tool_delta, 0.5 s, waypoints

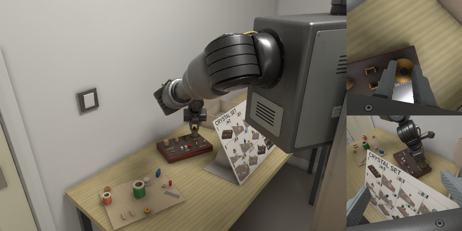R 402 308 1074, -84 54 1, -8 -14 99, 110. L 90 614 1185, 1 90 43, 100 0 -3, 25. Base. Camera 709, -1 42 91, 100 3 0

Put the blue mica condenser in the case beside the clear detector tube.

R500500500 L497489464498500503500 B500500500
